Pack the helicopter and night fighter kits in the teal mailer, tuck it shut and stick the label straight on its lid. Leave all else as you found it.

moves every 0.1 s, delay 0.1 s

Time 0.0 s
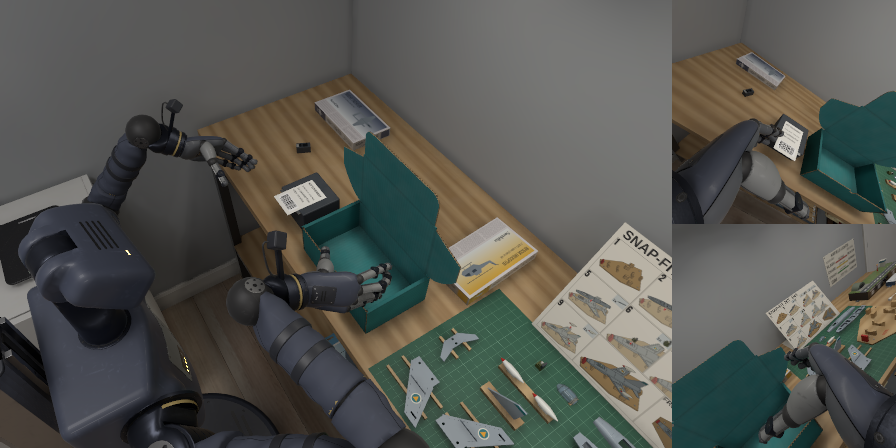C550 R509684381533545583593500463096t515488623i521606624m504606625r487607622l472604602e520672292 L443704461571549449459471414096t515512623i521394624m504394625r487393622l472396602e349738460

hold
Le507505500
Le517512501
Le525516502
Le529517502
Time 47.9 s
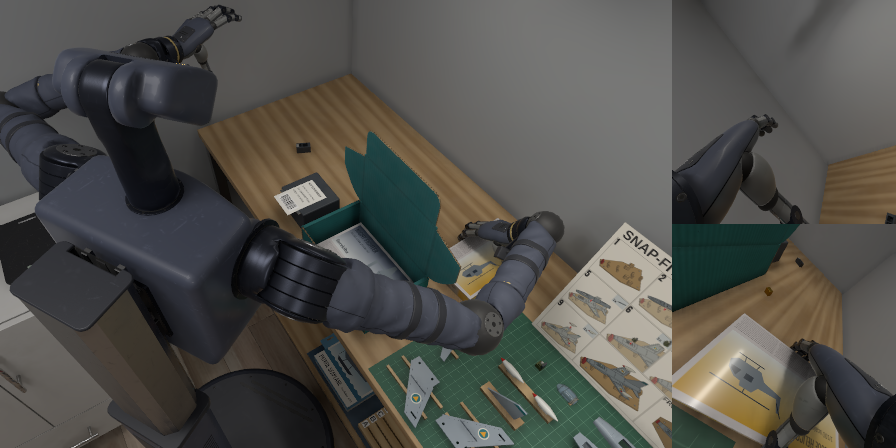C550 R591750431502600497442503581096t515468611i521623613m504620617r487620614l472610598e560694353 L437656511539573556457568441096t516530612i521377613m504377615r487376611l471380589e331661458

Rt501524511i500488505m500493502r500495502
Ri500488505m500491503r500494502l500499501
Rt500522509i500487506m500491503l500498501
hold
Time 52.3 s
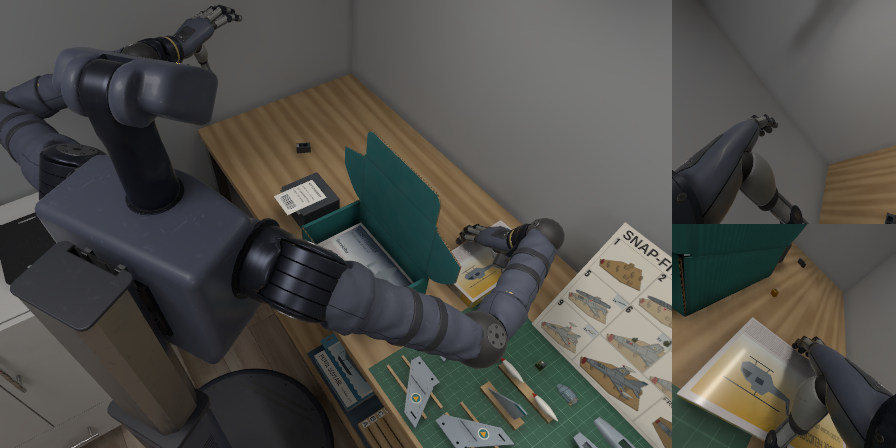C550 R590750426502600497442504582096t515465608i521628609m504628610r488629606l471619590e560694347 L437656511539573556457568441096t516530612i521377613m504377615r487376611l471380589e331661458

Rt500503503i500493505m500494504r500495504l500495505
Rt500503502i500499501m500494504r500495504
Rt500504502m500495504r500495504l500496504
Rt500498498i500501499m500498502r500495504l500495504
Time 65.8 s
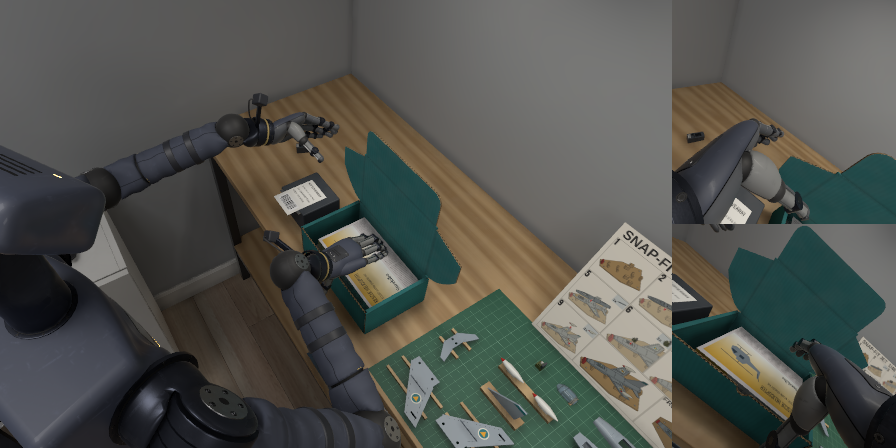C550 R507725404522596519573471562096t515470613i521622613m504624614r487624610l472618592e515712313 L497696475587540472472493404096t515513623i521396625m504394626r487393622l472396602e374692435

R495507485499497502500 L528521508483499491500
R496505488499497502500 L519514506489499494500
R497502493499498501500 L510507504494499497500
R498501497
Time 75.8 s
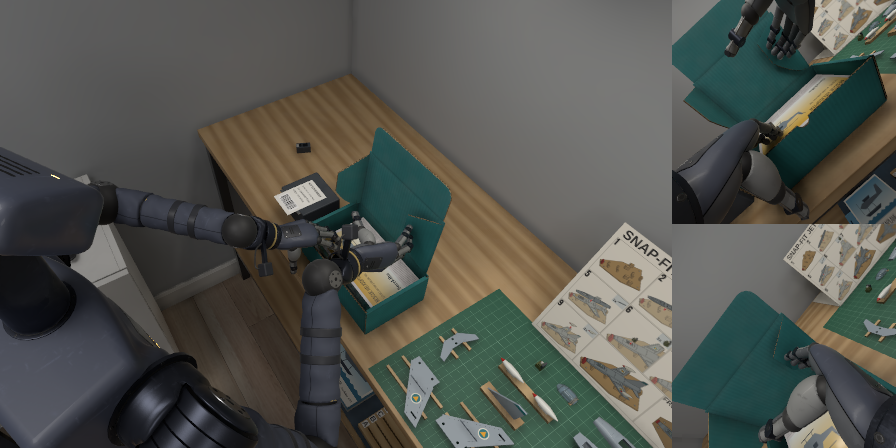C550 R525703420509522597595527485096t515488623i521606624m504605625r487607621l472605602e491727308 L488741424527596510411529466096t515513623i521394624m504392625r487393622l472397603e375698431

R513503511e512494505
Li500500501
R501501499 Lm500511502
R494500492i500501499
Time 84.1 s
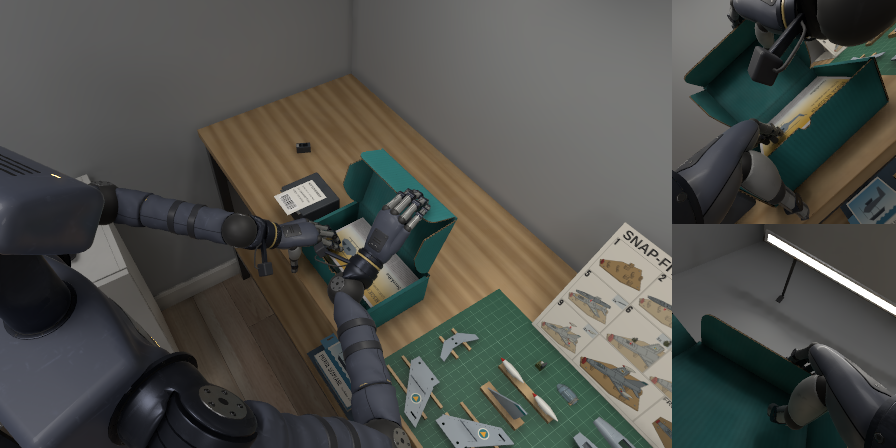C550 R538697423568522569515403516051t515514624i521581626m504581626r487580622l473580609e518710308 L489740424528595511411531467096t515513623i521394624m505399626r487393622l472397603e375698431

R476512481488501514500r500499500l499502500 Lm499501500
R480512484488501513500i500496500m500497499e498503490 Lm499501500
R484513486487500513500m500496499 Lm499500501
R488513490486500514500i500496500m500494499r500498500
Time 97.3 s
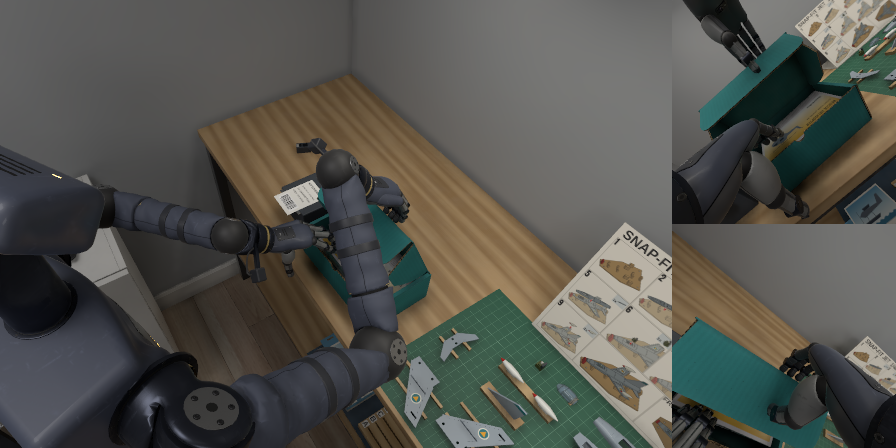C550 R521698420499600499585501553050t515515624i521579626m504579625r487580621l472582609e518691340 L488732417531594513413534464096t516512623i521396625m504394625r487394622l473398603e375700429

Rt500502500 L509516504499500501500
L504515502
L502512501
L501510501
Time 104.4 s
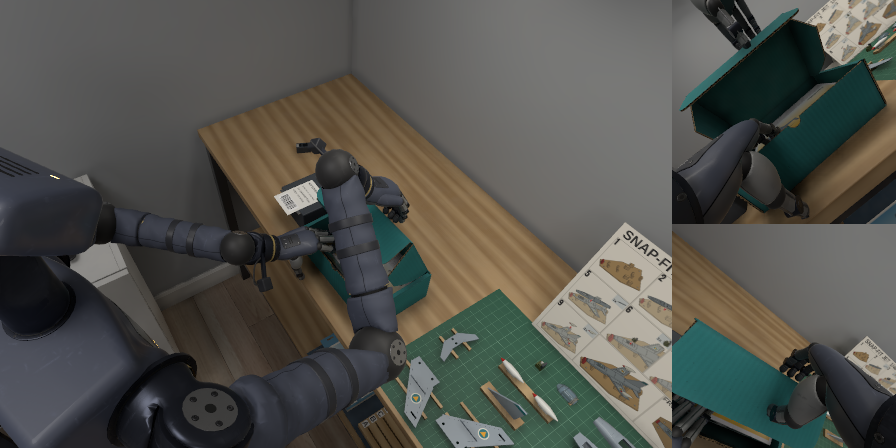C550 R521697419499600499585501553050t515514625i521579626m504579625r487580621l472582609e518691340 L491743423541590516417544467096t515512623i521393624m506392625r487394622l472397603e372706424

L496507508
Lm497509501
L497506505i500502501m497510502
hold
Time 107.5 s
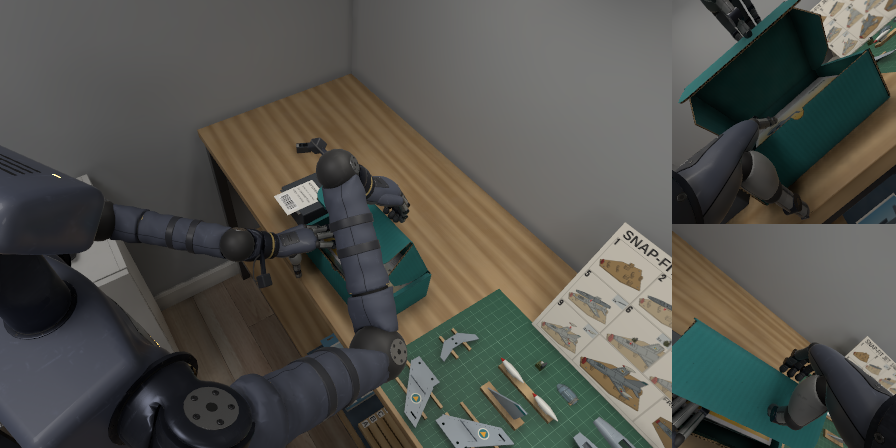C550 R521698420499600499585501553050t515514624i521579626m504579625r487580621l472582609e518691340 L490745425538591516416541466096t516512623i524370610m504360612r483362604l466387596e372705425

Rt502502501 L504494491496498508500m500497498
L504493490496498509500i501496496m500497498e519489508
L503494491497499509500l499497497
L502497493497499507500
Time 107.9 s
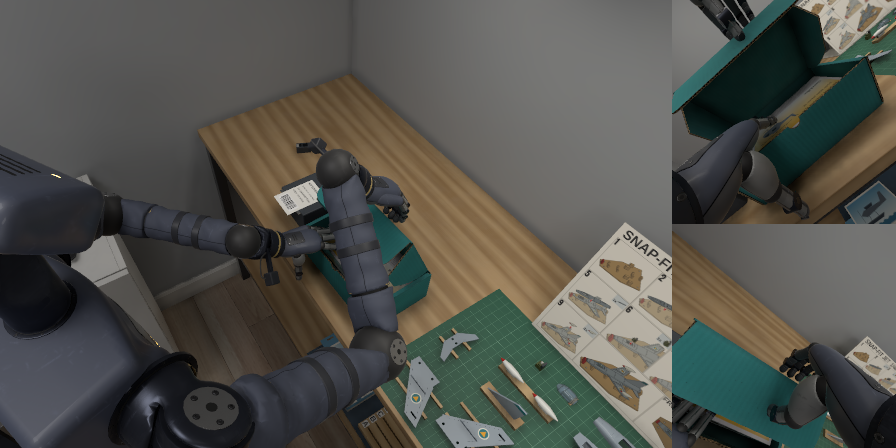C550 R521698420499600499585501553050t515514625i521579626m504579625r487580621l472582609e518691340 L491743422528595512413530461096t516512623i525369610m504355610r483362604l466387596e377702427

L502501494498499505500i500496496
Rt501503499 L501505496499500503500
L501507497499500502500
L500507498i501496496
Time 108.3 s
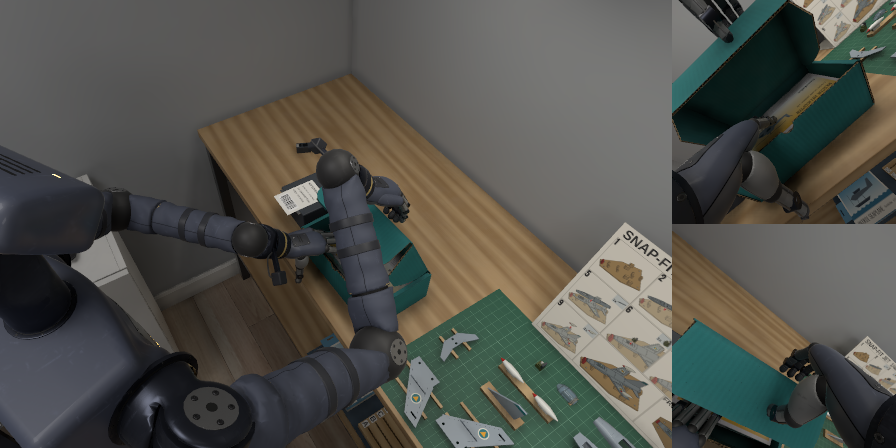C550 R521698419499600499585501553050t515514625i521579626m504579625r487580621l472582609e518691340 L491743419520598509411522460096t515512623i525368609m504355609r483362604l466387596e382701428

L500504499l499497497
hold
Rt501502500 Li501496496
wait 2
L500501500500501501500i500496496
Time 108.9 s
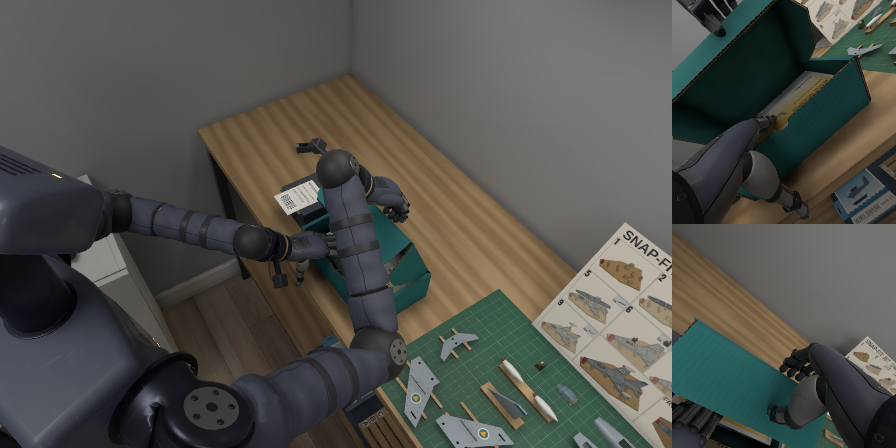C550 R521698420499600499585501553049t515515624i521579626m504579625r487580621l472582609e518691340 L491745418519598509411521459096t515512623i525366608m504355609r483362604l466387596e382701428

L500502500499501502500l499497497
L500503501i500496496
L499503502i500496496
Rt500501500 L498503503500500501500i500496496m501502502
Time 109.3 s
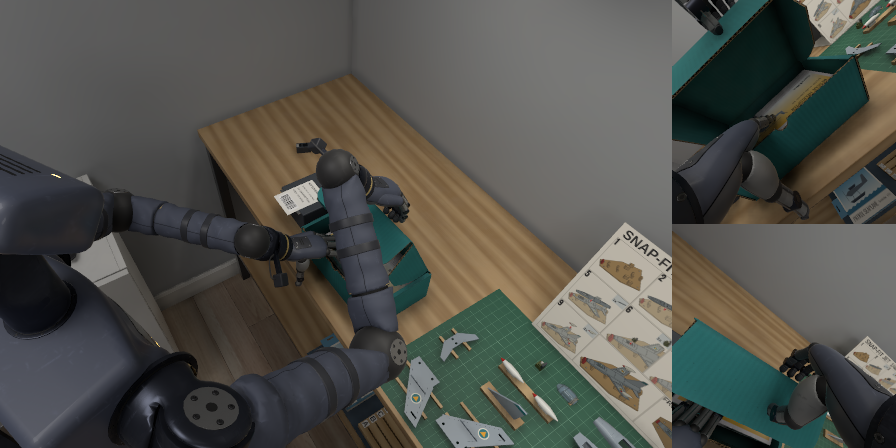C550 R521698420499600499585501553049t515515624i521579626m504579625r487580621l472582609e518691340 L491745418518598508411520460096t515512623i525365606m504354608r483362604l466387596e382701428

L497502504i500496496m501503503
L497502505i501496496m500505504l499497497
L497501506m497507506
L497501505i500499499m495508507
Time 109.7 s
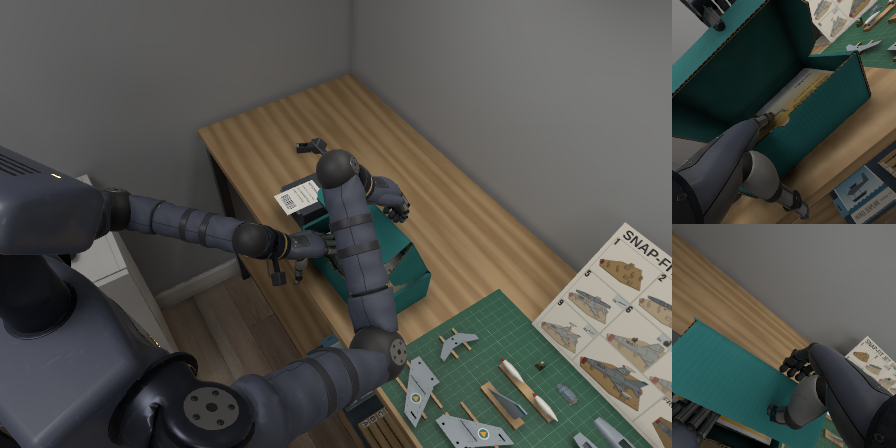C550 R521698419499600499585501553049t515515624i521579626m504579625r487580621l472582609e518691340 L490745420518598508410520460096t515512623i526360602m507353608r483362604l466386596e381701428

L497502504i500501501m493508507
Lm493508506l499497497
Li500501501
Li500502501
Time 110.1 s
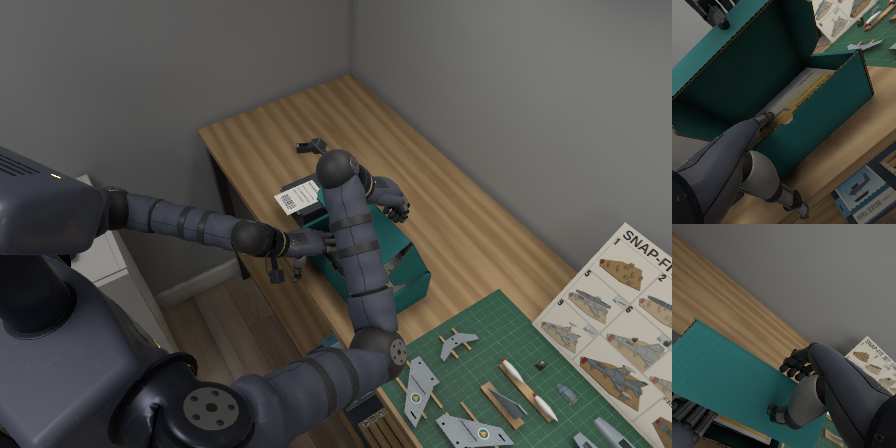C550 R521698419499600499585501553049t515515624i521579626m504579625r487580621l472582609e518691340 L489745421519598508410520461096t515512623i526361602m502356610r483362604l466386595e380700429

Rt500501500 Li500502501m499505503l499497497
L499503501499499502500i500501501m502504503
Rt500500501 L499503501498499503500m505502502
L500504501497500505500m506502502l499497497
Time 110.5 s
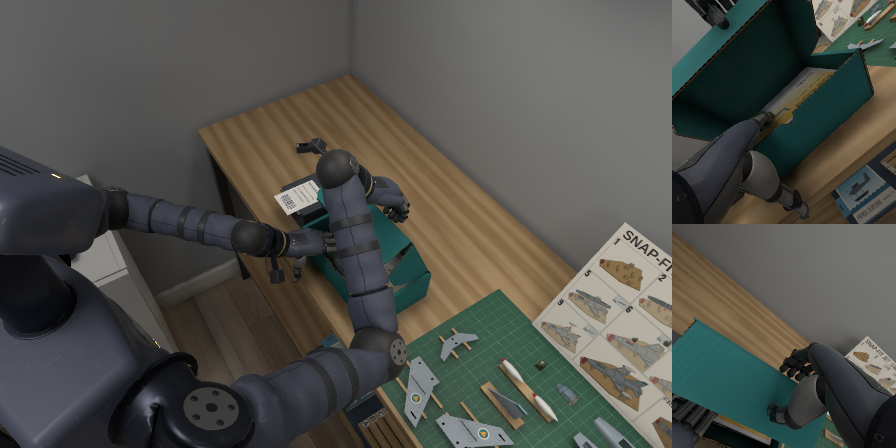C550 R521698419499600499585501553050t515515624i521579626m504579625r487580621l472582609e518691340 L489745421518598508410520461096t516512623i526363604m503355610r483362604l466386595e380700429

Rt500501500 L500506502497500507500m506503503
L499507502497499507500l499497497
L498508503497499506500m502507506l499497497
L498508504i499501501l499497497
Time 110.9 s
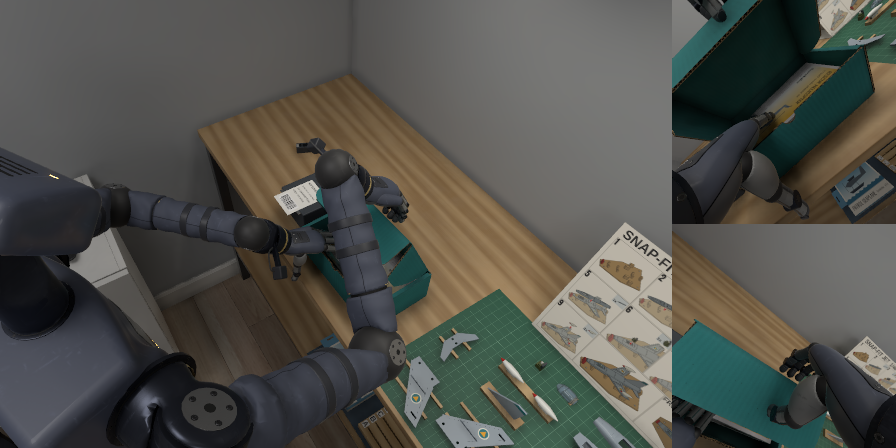C550 R521697419499600499585501553050t515514625i521579626m504579625r487580621l472582609e518691340 L489745422513599506410515460096t516512623i526362603m508351606r484361603l466385594e382699429

L497508506i498501501m500507506r500501501l499497497
L495508507r500502502l499497497
L495508508i497501500l499497497
L495508508i498501500r499503503l499497497
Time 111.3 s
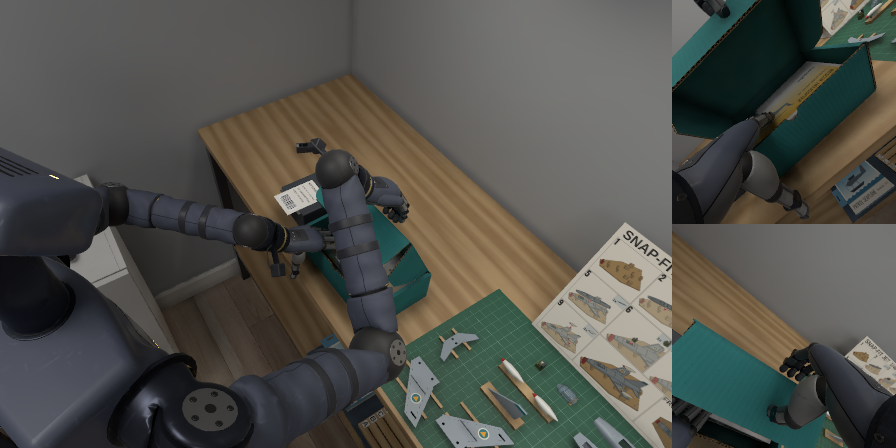C550 R521697419499600499585501553051t515513625i521579626m504579625r487580621l472582609e518691340 L488745423513599506409515461096t515512623i525361603m512351605r484361603l465383593e381698430

L495508507i499502501r498504504l499497497
Rt500503499 L496507506i500503503r497505504l499497497
Li501504504m497507507r496506505l499497497
Li502504504m498507507r495506504
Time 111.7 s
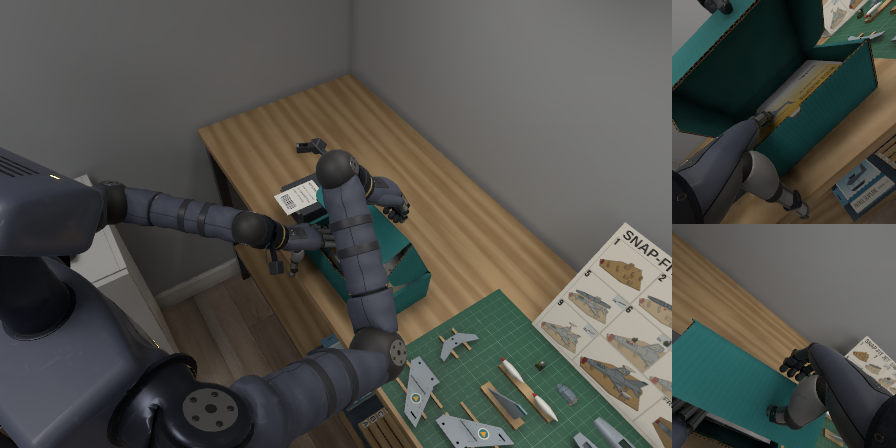C550 R521697419499600499585501553051t516514624i521579626m504579625r487580621l472582609e518691340 L487745424513599506409514461096t515512623i525362603m512351605r484361604l464380589e380698431

Rt499503500 Li502504504m499506506r496506504
Li502504504m499506506
Lt500491502i495522515m492537519r506528516l508505505
L496506503t500485502i494530520m490554520r506532517l508510509
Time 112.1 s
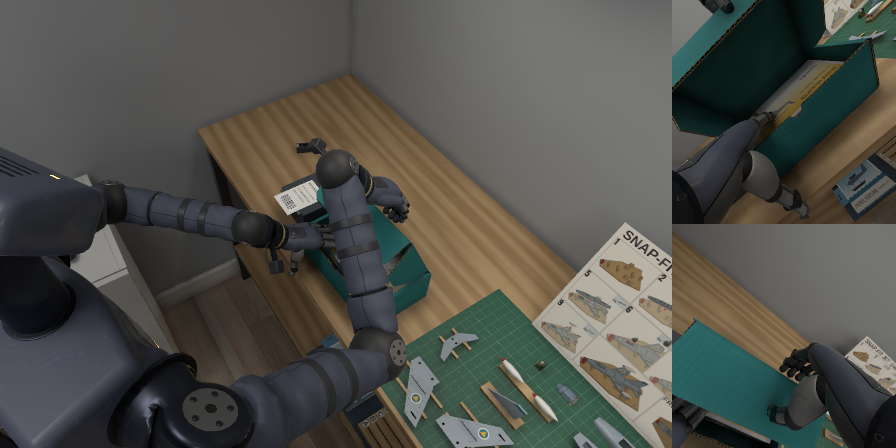C550 R521697419499600499585501553050t515514624i521579626m504579625r487580621l472582609e518691340 L487745425513599506409515461096t515512623i527363604m514352606r481363605l464379588e380698431

L494504502i495528517m491549516l507510509
L489506500497497506500t500497500i497524512m495534510r503522508l502510508
L487504499496497506500t500522493i499523507m498523506r501515504l501511507
L486499498497497504500t500522494i499518504r500511502l500510506e493495504
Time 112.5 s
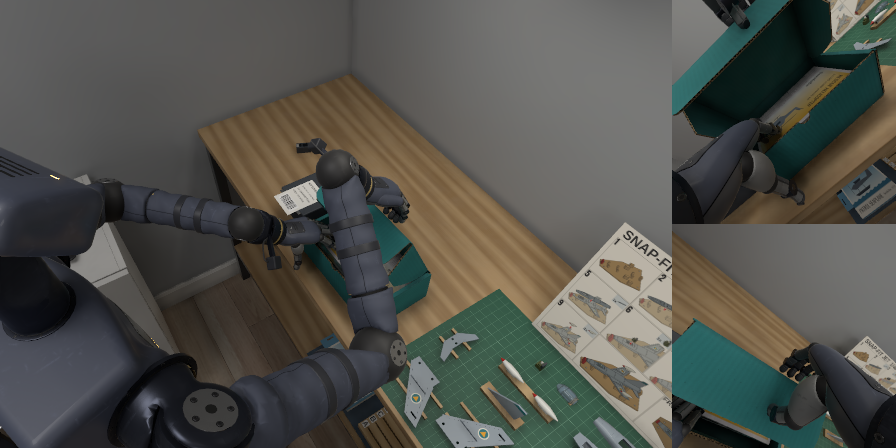C550 R521697419499600499585501553050t515514624i521579626m504579625r487580621l472582609e518691340 L486740425516598508410517460096t515500625i521389622m505384621r488393621l472391599e378697431

L485494497499498501500t500514495m499515503r500513501l500509505
L484488495501499498500t500496502i500508501m499511502r500511500l500504503
Rt500503501 L482484493502499494500t500490505i500511501m500510501r500511500
L477486492504499492500t500491504i500513500m500513500r500511500l501504502
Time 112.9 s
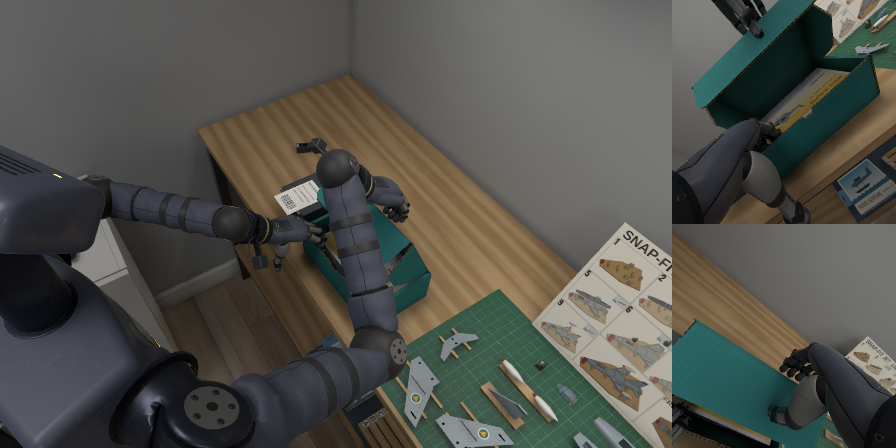C550 R521698420499600499585502553050t514514624i521579626m504579625r487580621l472582609e518691340 L480736423519598509412521458096t515515621i521405625m504401625r488409622l472401605e372696432

L472491494505499490500t500491502i500501500m500512500r500502500l501510504
L470496500505499488500t500492501m500512500r500496500l500511503
R499502500501500499500 L472499510506499487500t500488500m500508500l500511502
R498506500503499496500t501503499 L477498522507498487500t500489500m500498500l500510500e459496489
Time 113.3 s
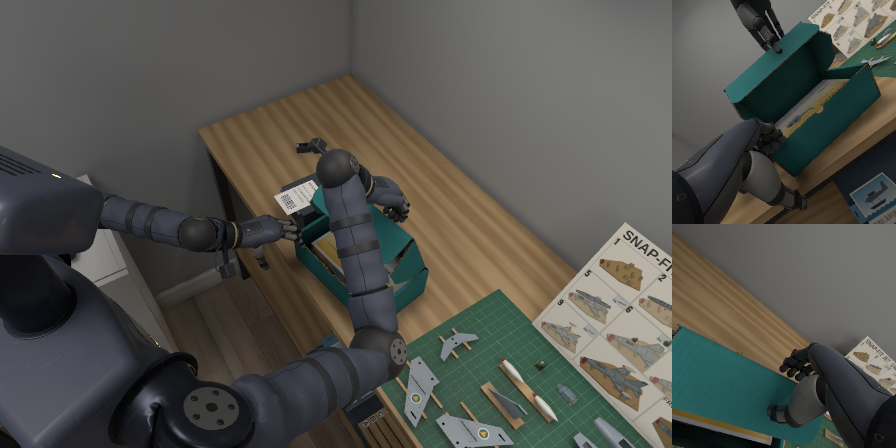C550 R521697420499600499585501553050t514514625i521579626m504579625r487580621l472582609e518691340 L468732423534592517417538459076t515503625i521407625m504416625r488411622l473413610e356697429

R496511499505498492500 L481498531508497487500t500490500m500494500l500503500e464495489
R494516498507498489500 L483498536508496486500t500490500l500503500e469498486
R491518497509498487500t502502500 L483498537508496486500t500490500l500502500
R490518495508498488500 L484498536507497487500t500501500i500502500m500502500l500495500
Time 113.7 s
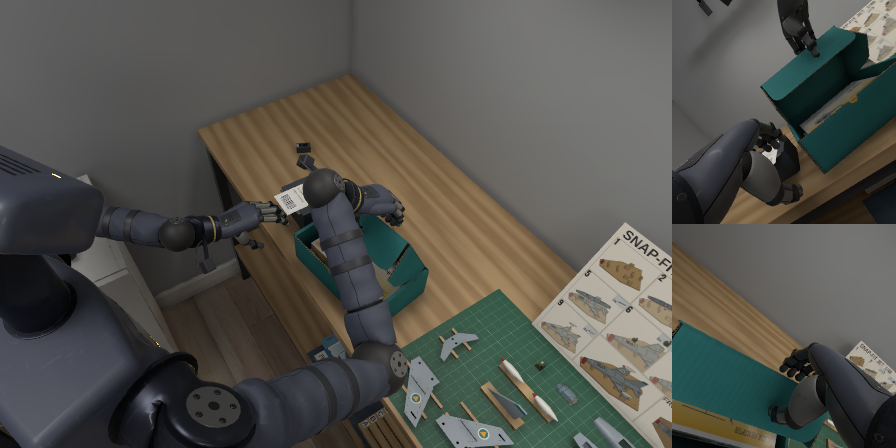C550 R519702419512599508583486555049t514515624i521579626m504579625r487580621l472582609e518695336 L461730437551581529429559461065t515489625i521406625m504412625r488410622l473420610e340696424

R489517493507499490500t503502500 L485498535507497487500t500494500i500508501m500506500l500495500
R489516493506500491500 L486499533507497488500t500497500i500505500m500505500r500504500l500502500
R489516493506500491500t502501500 L488499527506497490500t500497500i500512500m500506500r500511500l500503500e492520475
R490516494506500491500t502500500 L491499520505497492500t500498500i500510500m500505500r500511500l500503500e497517480
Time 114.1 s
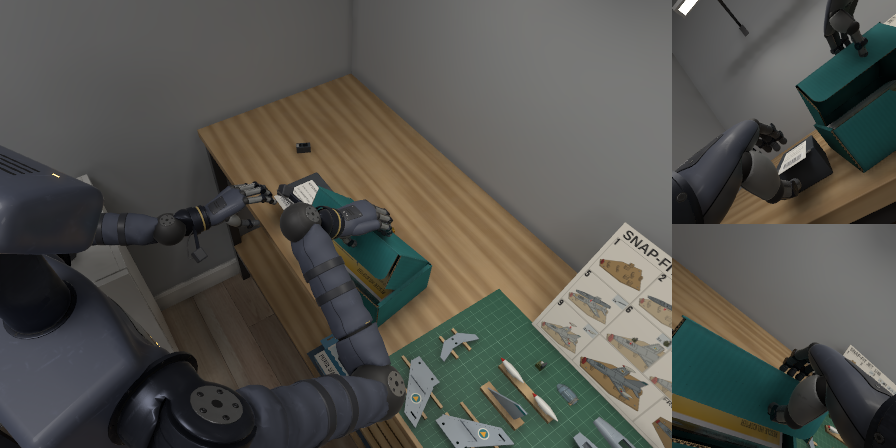C550 R515709416526595518578468553048t515516624i521579626m504580625r487580621l472582609e517702329 L454729452564567539443575466055t516484625i521412626m504417625r488412622l473419610e332700414

R492516495506500491500 L494500514503498495500i500510500m500505500r500505500l500502499e500513485
R493515496506500492500 Lm500504500r500504500
R493515496505500493500 Lt500491498i500504499l500501500
R493514496504500494500t501500500 L500500501t499500500i500501500m500501500r500501500
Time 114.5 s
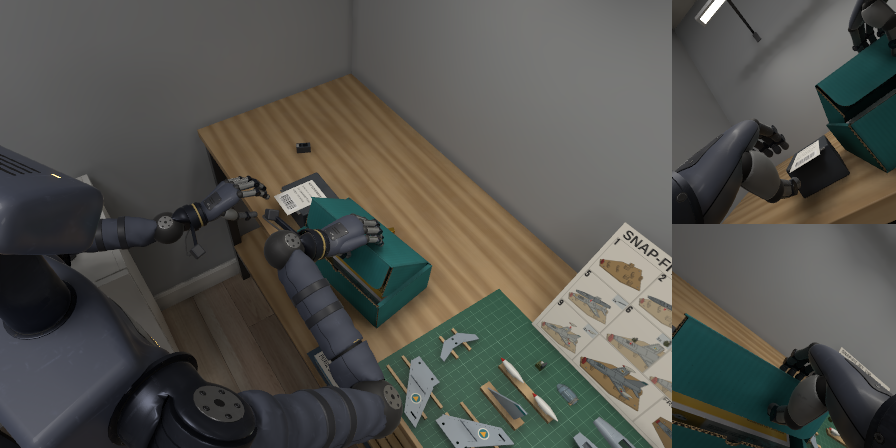C550 R512714414538589526573454550050t515515624i521579626m504580625r487580621l472582609e516706323 L452728456567561542448579467045t515483625i521424626m504423625r488421622l473422609e331706408

R494512497504500495500 Lm500501500r500501500
R495510498503500496500m501499500
R497508498502500497500
Rt502501501i500499499
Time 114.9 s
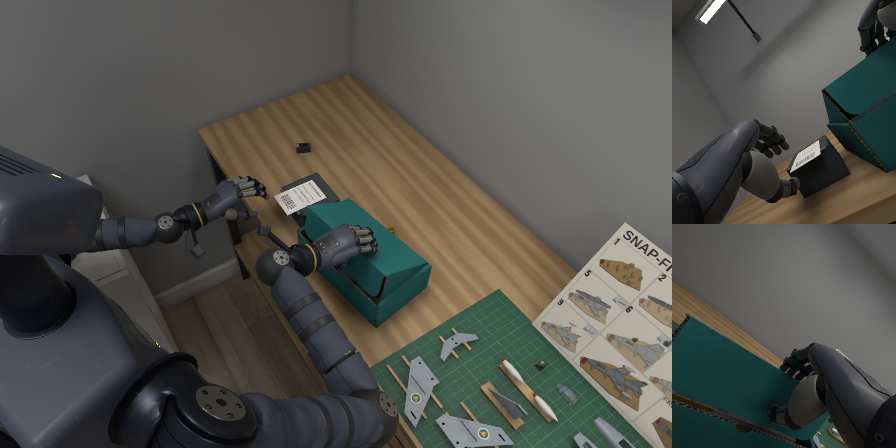C550 R510719413544584530570446547051t515514624i521580626m504580625r487580621l472582609e514709320 L452728457567561543448579467044t515482625i521424626m504424625r488423622l473421609e331706408

Rm500498500
hold
R500501501t501502500
R500502501500499500500 L501501500
R500503501500495500500t501503500 L503503501501500499500
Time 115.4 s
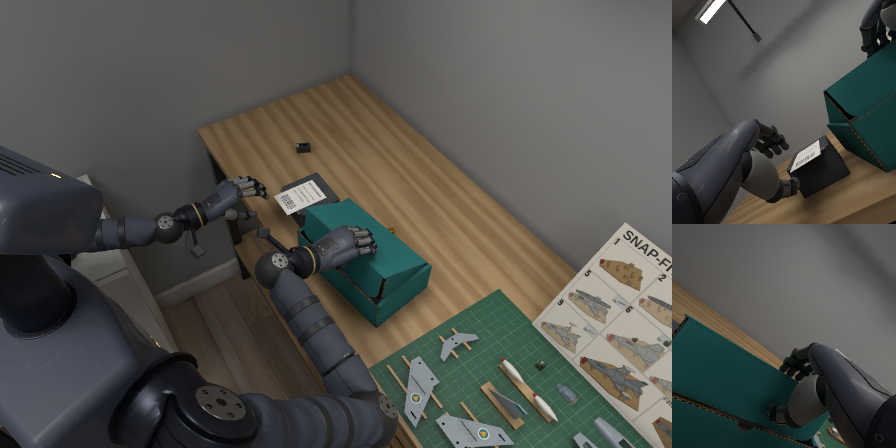C550 R510719413545584530570446547051t515513625i521579625m504580625r487580621l472582609e514710320 L452728457567561543448579467044t515483625i521424626m504424625r488423622l473421609e331706408

R500504500500492500500 L505505502
R500504499500493501500i500500501m500498500 L509507503501501499500
R500504499498496503500e506496497 L511508505501501498500
R499502500494499507500t500503499 L512510506501501498500
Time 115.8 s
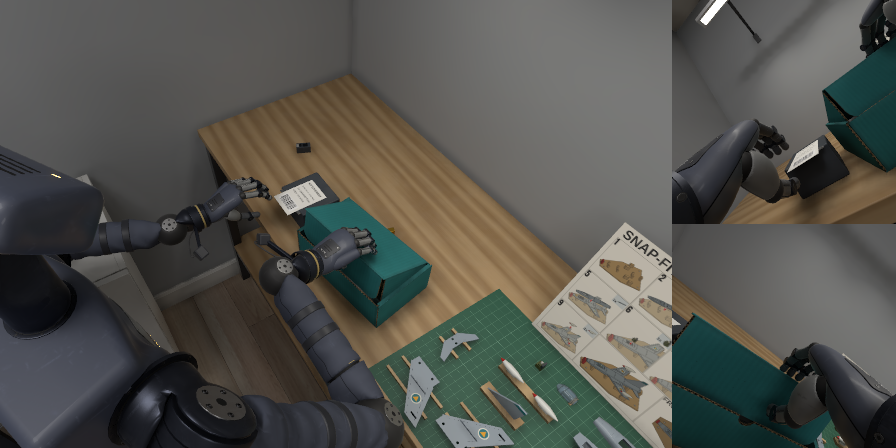C550 R509720412542584534565446553051t516514625i521580625m504580625r487580621l472582609e516709316 L454730457568560543449580469044t515483625i521424626m504424625r488423622l473421609e334709406

R499502500491500511500 L512510506501501498500
R497505498491499511500 L512508506
R495509497493499509500t499499500m500498499 L511505505
R495513496494500506500 L510502505
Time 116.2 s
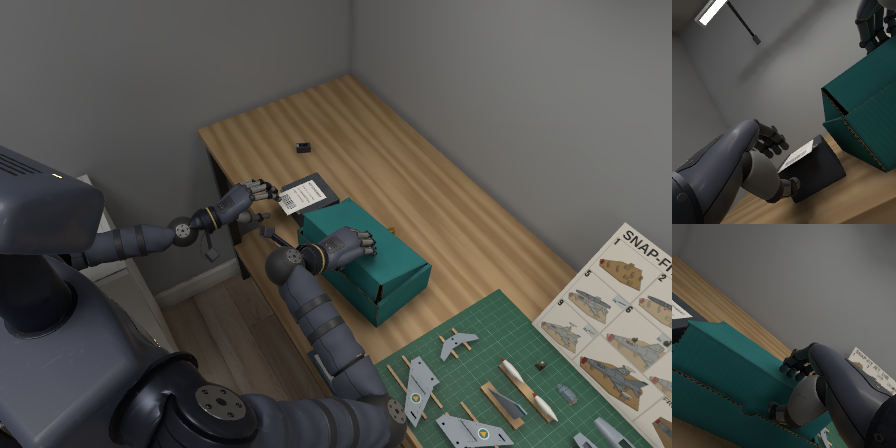C550 R508722412530592525571461559048t516516624i521580626m504580626r487580621l472582609e517708317 L460734460570557543451582470044t515483625i521424626m504424625r488423622l473421609e341715404

R495516496496500504500t499498500i500499499 L508502505
R496519497498500503500 L508502506
R497520497498500502500 L508502505
R498516498i500501500e499502496 L508501504
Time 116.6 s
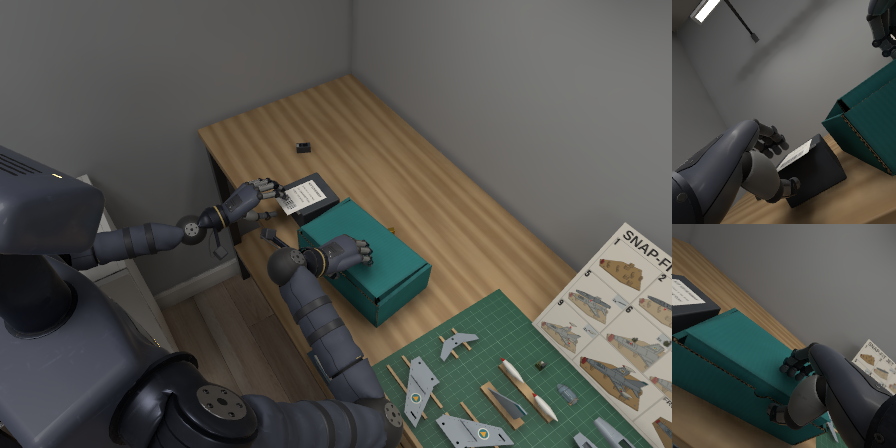C550 R506728410523595519573470562049t515515624i521579625m504580625r487580621l472582609e515710317 L464735462570557543451582470044t515483625i521424626m504424625r488423622l473421609e345715406

R499511499500500501500 L507501504
R500506499 L505500503
Rm500498501 L502501502
hold
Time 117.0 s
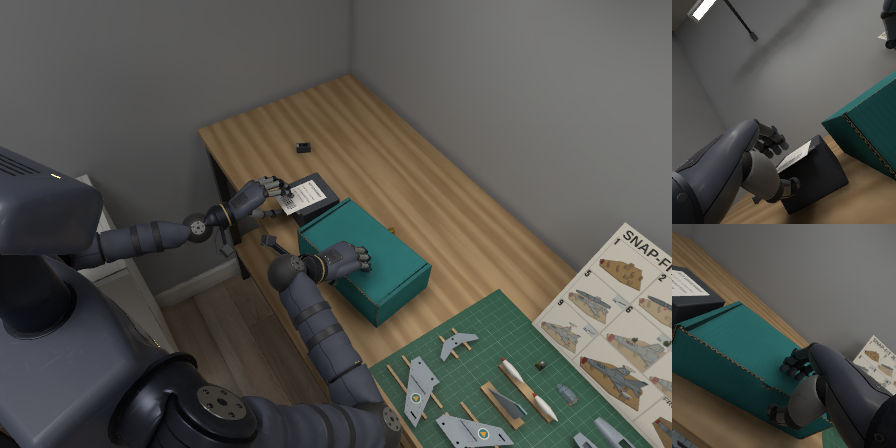C550 R505732409522596519573470562050t515514624i521580625m504580624r487580621l472582609e515710315 L466735464570557543451582470044t515483625i521424626m504424625r488423622l473421609e348716407

L501501501
hold
Ri500499501m500496502
R501503500t500493501i500506501m500503502r500507500l500507500 Lt500494500i500506500m500505500r500506500l500504500
R501497501499500501500t500485500i500516500m500514502r500515500l501511499
R503488502500500501500t500480500i500522499m500521502r500518500l500516495 Lt500494500i500506500m500505500r500506500l500504500
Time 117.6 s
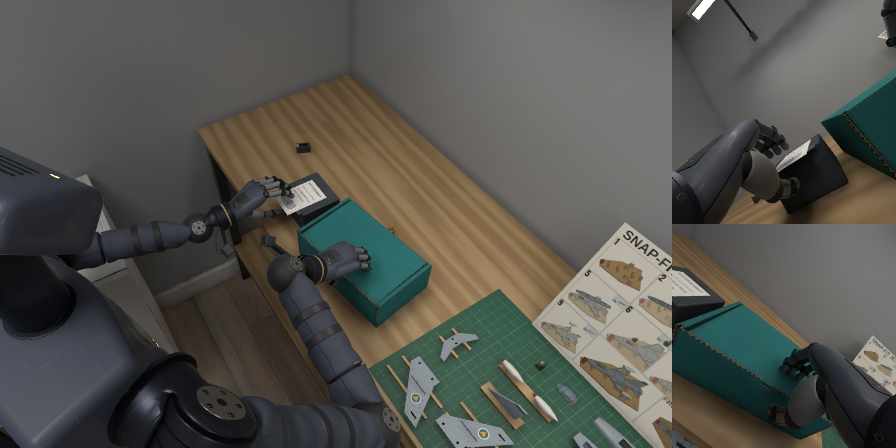C550 R505732409523595519573470562052t515513624i521581626m504580625r487581621l472584609e515710315 L467736464570557543451582470042t515482625i521425626m504425625r488424622l473422609e348716407

R510474503503500504500t500480498i500517499m500526499r500517500l500512495 Lt500494500i500506500m500505500r500506500l500504500
R519468502504501508500m500515498l499511495 Lt500494500i500506500m500505500r500506500l500504500
R532472502507502512500i500504499m500506498r500507500e517487489 L500499499t500494500i500506500m500505500r500506500l500504500
R543480503510503514500r500504500e518488481 Lt500494500i500506500m500505500r500506500l500505500
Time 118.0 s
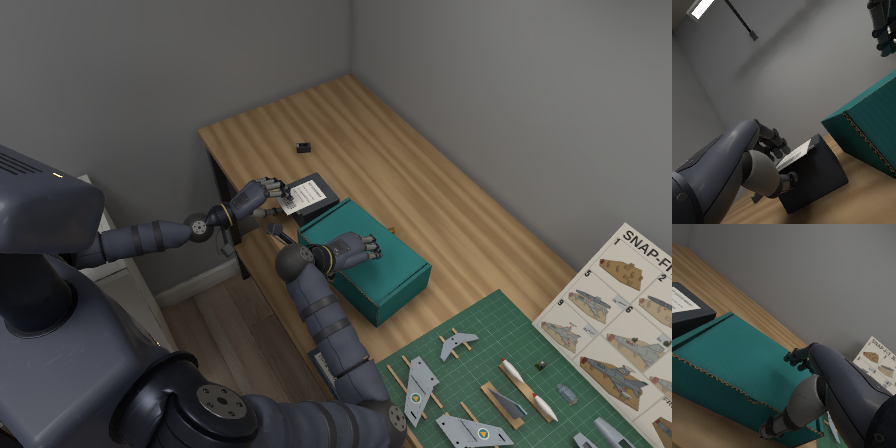C550 R509723410517596522575473560096t515490623i521604625m504607626r487603622l472601604e518708315 L467736464570557543451582470026t515474625i521434626m504432625r488433622l473428609e348716407

R548489506511503515500m500499500e514491479 Lt500494500i500506500m500505500r500506500l500505500
R548495509511503514500 Lt500494500i500506500m500505500r500506500l500505500
R548499511511503513500 Lt500494500i500506500m500505500r500506499l500505500
R547501512511503513500 Lt500494500i500506500m500505500r500506499l500506500
